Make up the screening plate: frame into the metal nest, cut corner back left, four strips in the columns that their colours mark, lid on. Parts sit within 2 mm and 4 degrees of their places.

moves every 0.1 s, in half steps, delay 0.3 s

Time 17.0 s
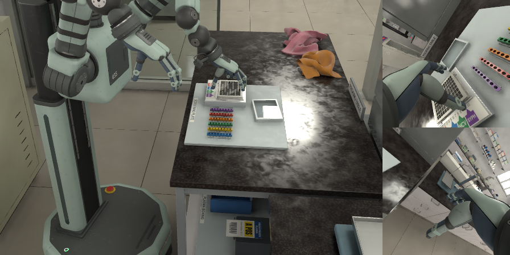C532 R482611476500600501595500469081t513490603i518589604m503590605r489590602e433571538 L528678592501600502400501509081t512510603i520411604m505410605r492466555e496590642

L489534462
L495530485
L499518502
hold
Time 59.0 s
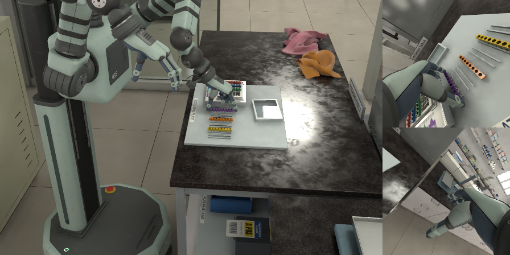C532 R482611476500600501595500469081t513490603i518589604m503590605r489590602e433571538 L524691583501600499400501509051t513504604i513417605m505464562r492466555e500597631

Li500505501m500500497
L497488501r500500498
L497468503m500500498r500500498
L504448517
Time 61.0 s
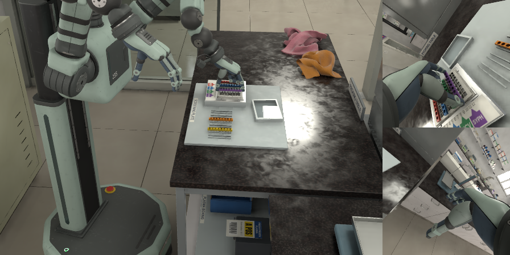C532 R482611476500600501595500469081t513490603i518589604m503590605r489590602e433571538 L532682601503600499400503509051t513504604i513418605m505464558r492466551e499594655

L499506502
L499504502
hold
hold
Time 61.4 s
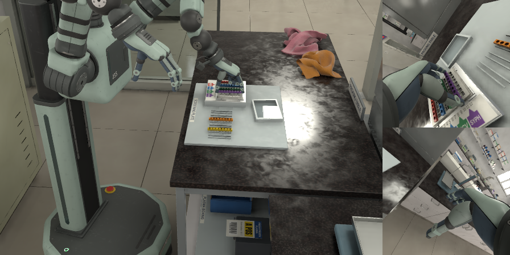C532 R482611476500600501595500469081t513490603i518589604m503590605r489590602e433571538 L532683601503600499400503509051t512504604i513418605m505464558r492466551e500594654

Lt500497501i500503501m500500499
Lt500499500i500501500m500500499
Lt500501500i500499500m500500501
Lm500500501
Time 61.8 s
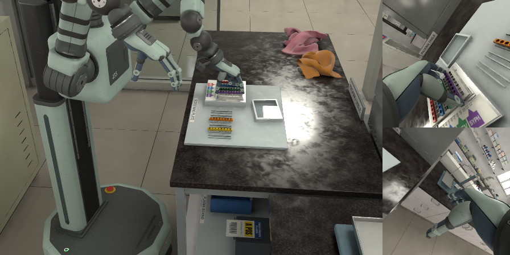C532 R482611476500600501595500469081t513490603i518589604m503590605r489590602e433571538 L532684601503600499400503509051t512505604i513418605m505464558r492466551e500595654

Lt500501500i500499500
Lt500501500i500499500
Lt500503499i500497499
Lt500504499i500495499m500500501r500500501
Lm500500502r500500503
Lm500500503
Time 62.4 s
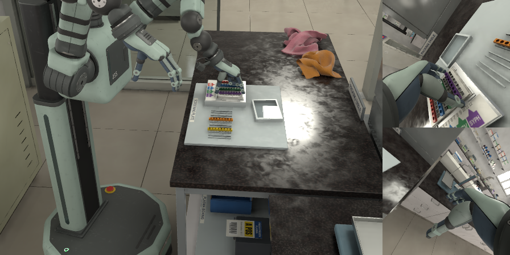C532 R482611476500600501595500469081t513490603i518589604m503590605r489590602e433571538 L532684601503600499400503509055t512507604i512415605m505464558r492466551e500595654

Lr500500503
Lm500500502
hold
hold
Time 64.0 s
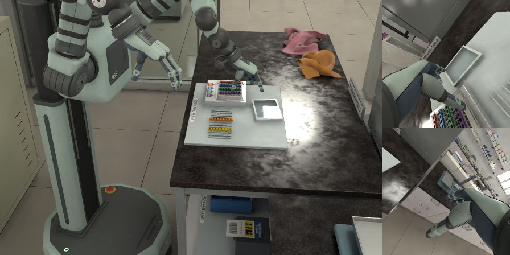C532 R482611476500600501595500469081t513490603i518589604m503590605r489590602e433571538 L550679590503600499400503502060t512510603i513411604m505464562r492466555e502597644

L519530490
L504518500
L499504502
hold
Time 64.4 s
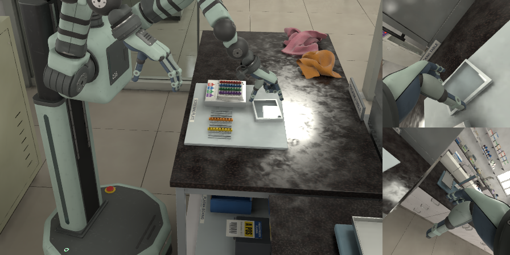C532 R482611476500600501595500469081t513490603i518589604m503590605r489590602e433571538 L561684583503600499400503499060t512510603i513411604m505464562r492466555e506604635

hold
hold
hold
hold
hold
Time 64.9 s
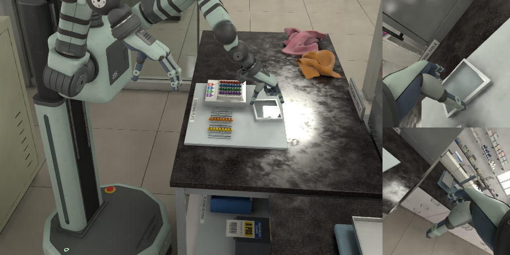C532 R482611476500600501595500469081t513490603i518589604m503590605r489590602e433571538 L561684583504600499400504499060t512510603i513411604m505464562r492466555e506604635

Li501500500m500500501
Li503500500m500499512
L499500502i505499500m499490529
Li506499500m499464539
Lm500453530
Lm501457514
hold
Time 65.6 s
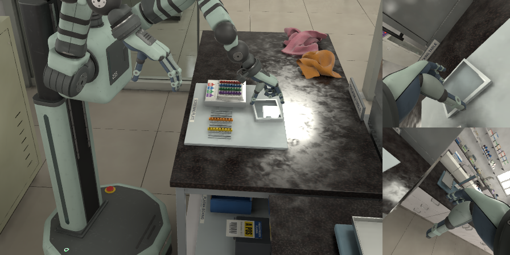C532 R482611476500600501595500469081t513490603i518589604m503590605r489590602e433571538 L561685583504600499400504499065t512510603i517411604m504455591r492466555e506604635

Lm501489500
hold
L499504502
L499512502
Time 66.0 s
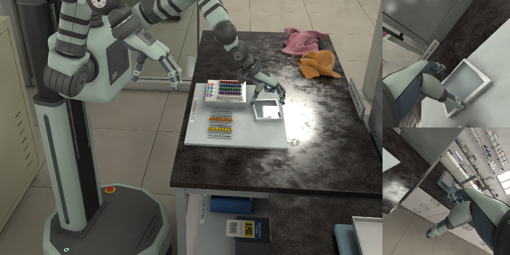C532 R482611476500600501595500469081t513490603i518589604m503590605r489590602e433571538 L561685583504600499400504499081t512510603i520411604m505412605r492466555e506604635

L499520502
L497526501
L497526501
L500520500
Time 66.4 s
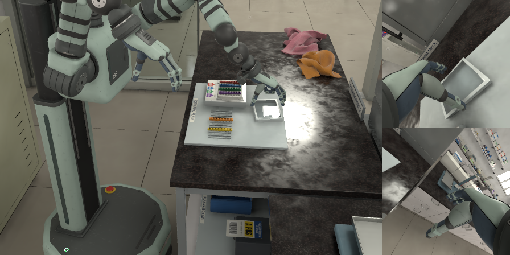C532 R482611476500600501595500469081t513490603i518589604m503590605r489590602e433571538 L561687583504600499400504499081t512510603i520411604m505410605r492466555e506606634

L499510502
hold
L497500501t501500500
hold
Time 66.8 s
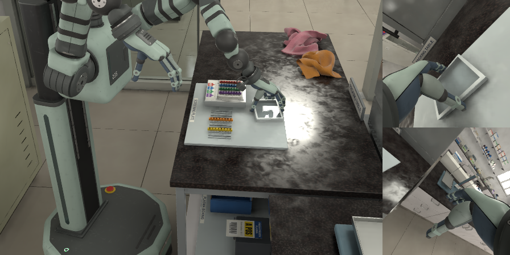C532 R482611476500600501595500469081t513490603i518589604m503590605r489590602e433571538 L561692583504600499400504499081t512511603i520410604m505410605r492466555e508608633

hold
Li501501501
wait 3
Li500502500
hold
hold
Lt499496501i499502501
Lt499495502i499504502m500504500
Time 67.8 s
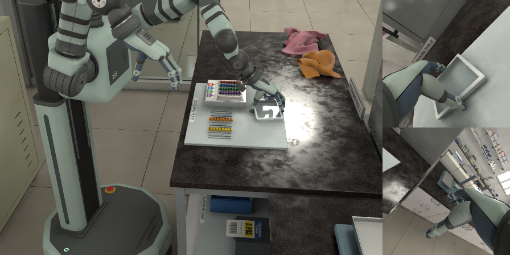C532 R482611476500600501595500469081t513490603i518589604m503590605r489590602e433571538 L561692583504600499400504499081t513511603i520411604m505410605r492466555e508608633

Lm500507500
Li500503501m500510500
Lt501498501i500503501m500500501
Lt501495501i500503501m500499500r500500498
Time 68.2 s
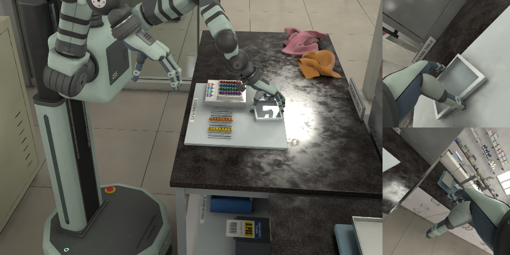C532 R482611476500600501595500469081t513490603i518589604m503590605r489590602e433571538 L561692582504600499400504499081t512510603i520411605m505413605r492466555e508608633

hold
Lt500494502i500502500m500501500r500500497
hold
hold
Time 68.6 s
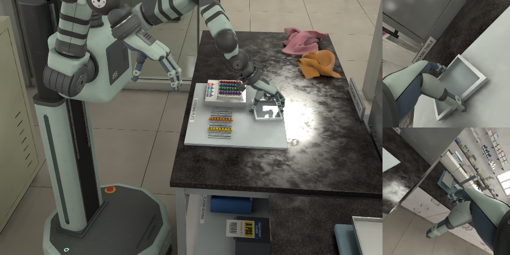C532 R482611476500600501595500469081t513490603i518589604m503590605r489590602e433571538 L561691583504600499400504499081t513512602i520413605m505413605r492466554e508608633

hold
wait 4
L499488504
L499470504
L490444509498502499500t500494502i501500500r499499499
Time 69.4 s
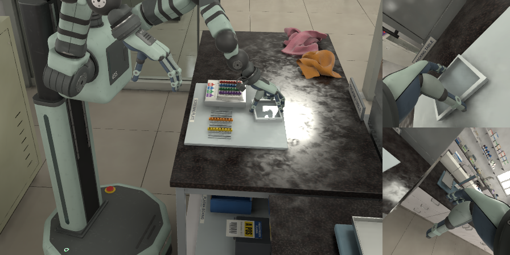C532 R482611476500600501595500469081t513490603i518589604m503590605r489590602e433571538 L561691583504600499400504499081t513512603i520413605m505414606r492466552e508608633

L479424522497504497500
L458434542495506496500t499494502i500499500m500503500
L438464562493508495500t499496501i500501500m500503500
L426486574492508493500e483480601
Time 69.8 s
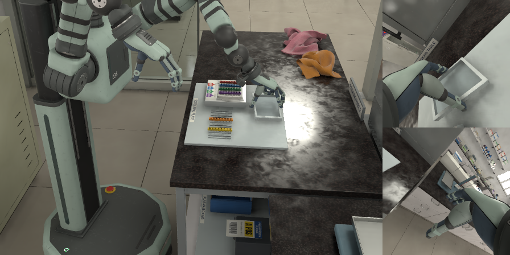C532 R482611476500600501595500469081t513490603i518589604m503590605r489590602e433571538 L560683584504600498400504500081t513510604i520416606m505413605r492466552e504601638

L425498578492508493500t500497501i500502500m500503500
L424502574493508495500t500498501i500502500m500503500
L429504567494506498500t500499500i500499499m500501500r500501504
L456504541t500497500i500502500m500504500
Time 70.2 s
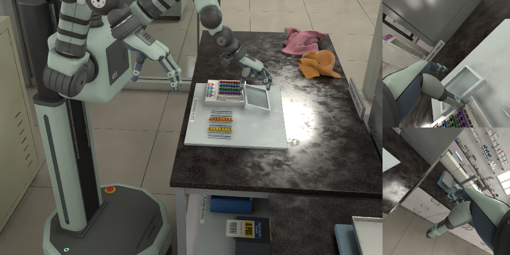C532 R482611476500600501595500469081t513490603i518589604m503590605r489590602e433571538 L547676597509599493401510505077t512505605i520417606m505415605r491465551e500595658

L486502514500502500500i500503499m500505500
Lt500497500i500504500
Lt500497500i500504500m500504500
hold
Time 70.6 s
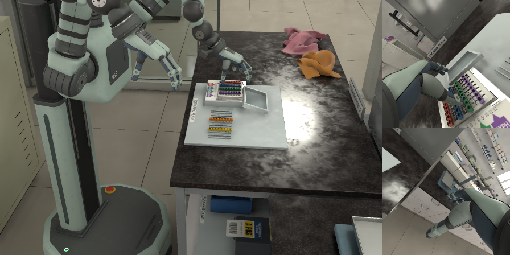C532 R482610476500600500595500469081t513490603i518589604m503590605r489590602e433571538 L536676608511599489401512508072t512503605i520419606m505418605r491466555e496595669

Lt500498500
Lt500501500i500499500
L503500503501500503500t500502500i500499500
L517500506503498508500t500499500i500503500m500504500
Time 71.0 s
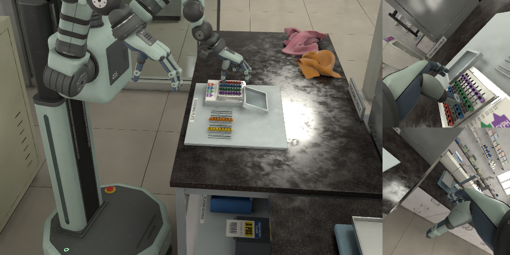C532 R482611476500600501595500469081t513490603i518589604m503590605r489590602e433571538 L536677608511599489401512509064t512499605i520423606m505423605r491466555e496595669

L532502510505496515500m500505500
L544504513508494523500
L550504515510492530500t500498500i500503500
L550502515511492532500
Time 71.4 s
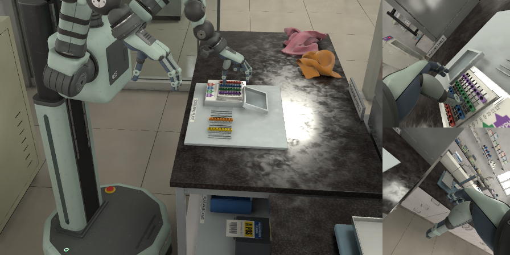C532 R482611476500600501595500469081t513490603i518589604m503590605r489590602e433571538 L539677609507599491401508508063t512500605i520424606m505425605r491466555e497596670

L549504517509494531500
L549510517509494531500t500498500
L543516517507494526500
L524526511
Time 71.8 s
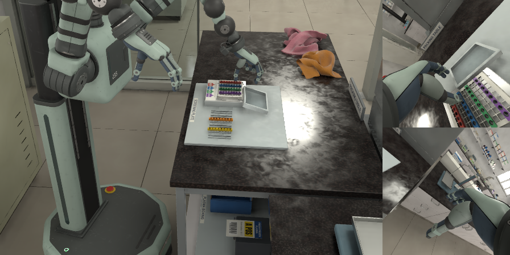C532 R482611476500600500595500469081t513490603i518589604m503590605r489590602e433571538 L549678612486599499401486502057t512497605i520428606m505428605r491466555e500598665

L504530506501498503500
L494526504t500499500
L492522503
L493516502
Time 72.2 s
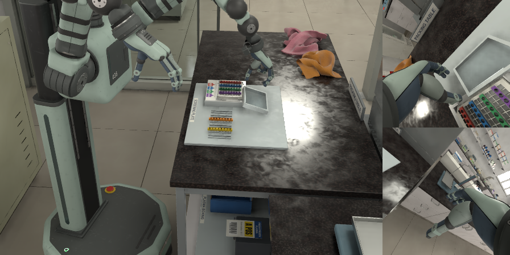C532 R482611476500600501595500469081t513490603i518589604m503590605r489590602e433571538 L556683615471596502404471498055t512496605i520428606m505428605r491466555e504602660

L494510498t500498500
L496504494t500499500i500501500m500502500r500500499
L498500489t500503500i500499500m501500500r501500500
L496498481t500500499i500500499m500499500
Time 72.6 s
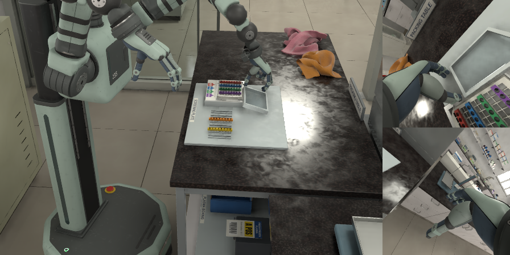C532 R482611476500600500595500469081t513490603i518589604m503590605r489590602e433571538 L555687615471596502404471498055t512495605i520428606m505428605r491466555e505603660

L496498477i500501500m500501500
L497498480t500498500r500500499
L498498484t500499500i500500501m500499500r500500501
Li500499500m500499500
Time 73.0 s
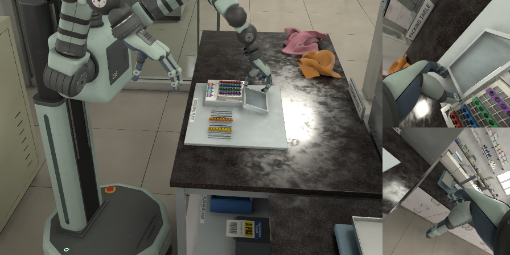C532 R482611476500600501595500469081t513490603i518589604m503590605r489590602e433571538 L555688611471596502404471498054t512495605i520428605m505428605r492466555e506603657

hold
L500496506
L502490507
L504480506
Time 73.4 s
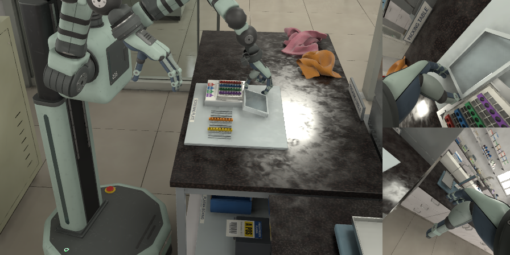C532 R482611476500600501595500469081t513490603i518589604m503590605r489590602e433571538 L554687609471596502404471498053t512494605i520428606m505428605r492466556e506603655

L506474500
L505470491
L503474486
L501484492
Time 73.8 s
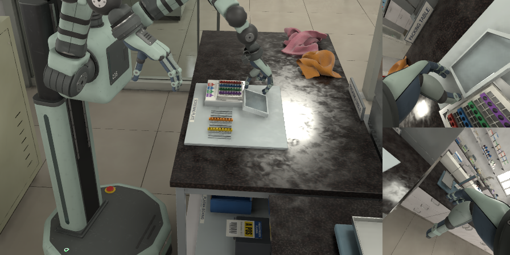C532 R482611476500600501595500469081t513490603i518589604m503590605r489590602e433571538 L556684610471596502404471498053t512494605i520428605m505428605r492466556e505602655

L499496497
hold
hold
L498500489498502499500t500503500i500497500m500497500
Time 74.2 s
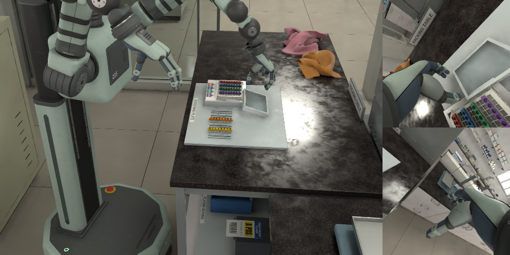C532 R482611476500600501595500469081t513490603i518589604m503590605r489590602e433571538 L556681608471596502404471498053t512494605i520428605m505428605r492466556e504600653

L495500474499504497500t500506500i500494500m500493500
L494500461499506497500t500510500i500491500m500490500e507508477
L492500454497508497500t500511500i500490500m500489500
L493502452497510497500t500511499i500492500m500489500
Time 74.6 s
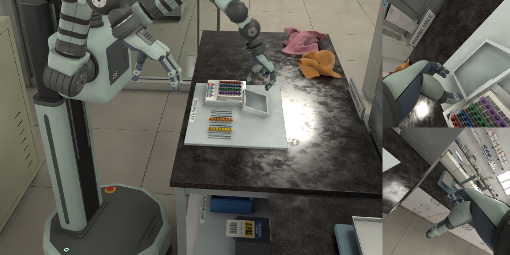C532 R482611476500600500595500469081t513490603i518589604m503590605r489590602e433571538 L556681605471596502404471500058t512496605i520425606m505425605r492466556e505600652

L491502456497510497500i500493499m500492500
L493500463i500496499
L494500472498504499500t500502499
L497500486
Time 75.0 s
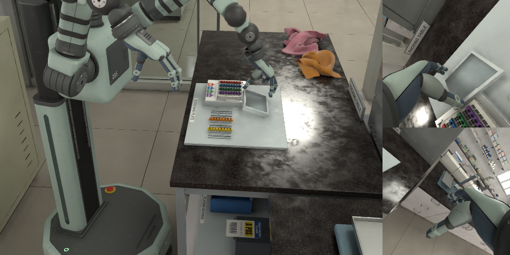C532 R482611476500600501595500469081t513490603i518589604m503590605r489590602e433571538 L555682595473596502404473507081t512508604i520413605m505412606r492466556e505602646

hold
hold
hold
hold
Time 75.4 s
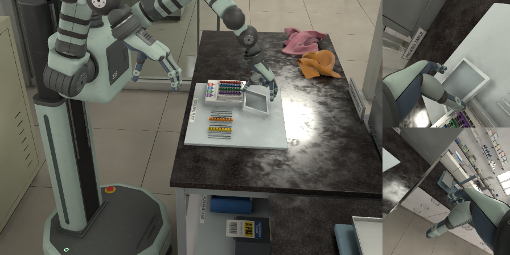C532 R482611476500600501595500469081t513490603i518589604m503590605r489590602e433571538 L554682591474596502404474508081t512510603i520411604m505411606r492466556e506602644

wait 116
L496510499
L493520495
L493524497
L493522502
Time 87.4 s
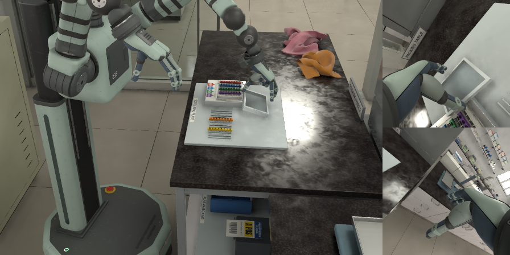C532 R482611476500600501595500469081t513490603i518589604m503590605r489590602e433571538 L554682591474596502404474508081t512510603i520411604m505411606r492466556e506602643

L492518503
L495514502
L496508500
L497502501
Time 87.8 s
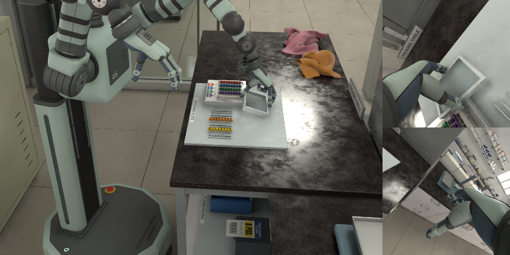C532 R482611476500600501595500469081t513490603i518589604m503590605r489590602e433571538 L553687591474596502404474508081t512510603i520411604m505411606r492466556e507604643

hold
hold
Lt501500500
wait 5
Lt500494502m500501500
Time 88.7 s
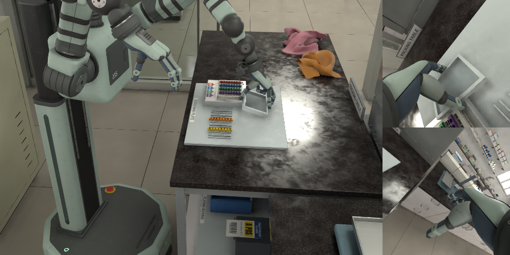C532 R482611476500600501595500469081t513490603i518589604m503590605r489590602e433571538 L552688590474597502404474508081t513511603i520411604m505410605r492466556e507605643

Lt500489502i500504501m500504500
Lt500494502i500506501m500508500
Lt500496501i499500500m500511500
Lt500493501i500503501m500501500r500500499
Lt500491502r500500498
Li500504501m500499500r500500497
Lm500501501
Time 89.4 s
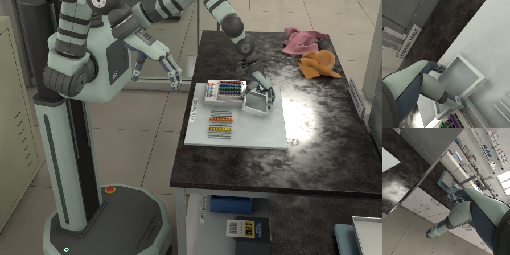C532 R482611476500600501595500469081t513490603i518589604m503590605r489590602e433571538 L553688590474596502404474508081t513510603i520411604m505414605r492466556e507605643

Lr500500498
hold
hold
hold
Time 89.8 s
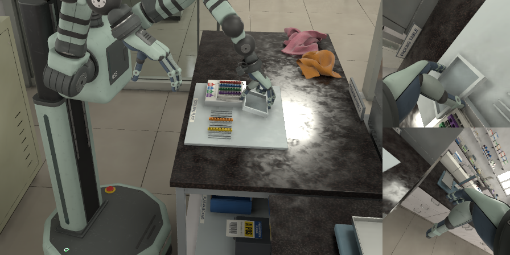C532 R482611476500600501595500469081t513490603i518589604m503590605r489590602e433571538 L552688590474596502404474508081t513508604i520412604m505412606r492466553e507605643

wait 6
L499498502
L501494503
L502490501
L502486501
L502484501
L502484501
L502484501
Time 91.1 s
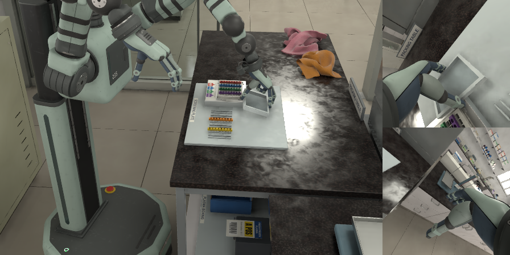C532 R482611476500600501595500469081t513490603i518589604m503590605r489590602e433571538 L553687590474596502404473508081t513507604i520411604m505412606r492466552e507604643

L501488503
hold
L499498502
hold
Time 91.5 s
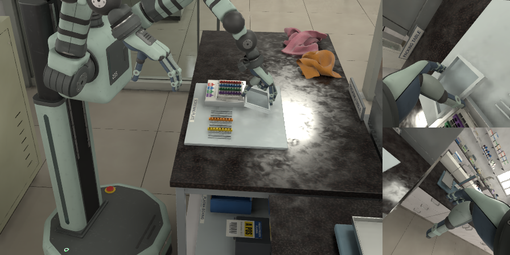C532 R482611476500600501595500469081t513490603i518589604m503590605r489590602e433571538 L554684590474596502404474508081t513507604i520411604m505412606r492466552e506603643

L497498501
L497486503499500497500
L493468506498500495500
L483464515498500489500
L471470525498500484500
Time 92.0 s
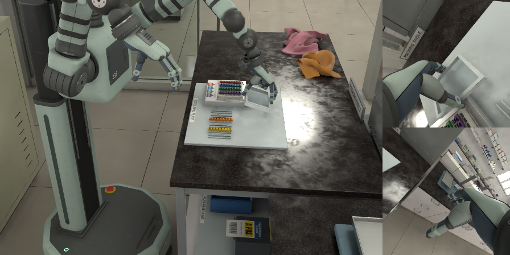C532 R482611476500600501595500469081t513490603i518589604m503590605r489590602e433571538 L554684590474596502404474508081t513507604i520411604m505412606r492466552e506602643

L462482532499500480500
L458492535497498480500e486488548
L460498536498498478500e489492545
L460500536498500478500
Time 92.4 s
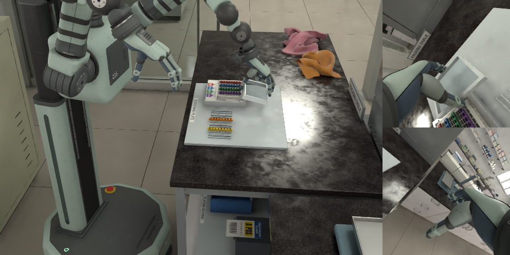C532 R482611476500600501595500469081t513490603i518589604m503590605r489590602e433571538 L550677594483599500402483509081t513507604i520411604m505412606r492466552e502596651

L458498535498500478500
L456500537497500480500
L456502537498500484500
L458504537499498487500
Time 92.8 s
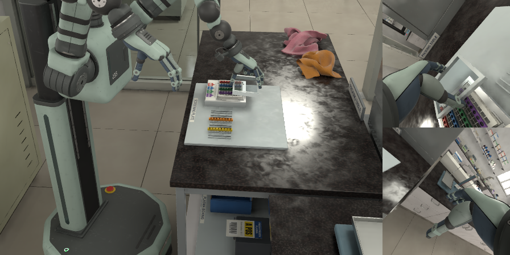C532 R482611476500600501595500469081t513490603i518589604m503590605r489590602e433571538 L542677602500600498400500508081t513507604i520411604m505412606r492466552e499594660

L466510532
L476516523
L487512512500500500500
hold
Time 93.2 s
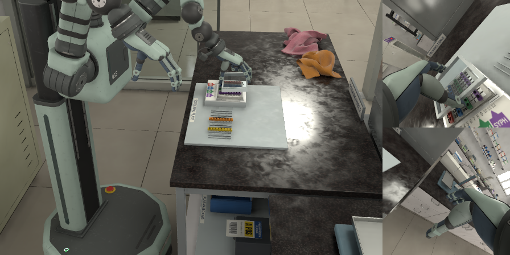C532 R482611476500600501595500469081t513490603i518589604m503590605r489590602e433571538 L534677609512599496401512507081t513507604i520411604m505412606r492466552e496592664

L497500501
L497500501
hold
L497506501501500498500
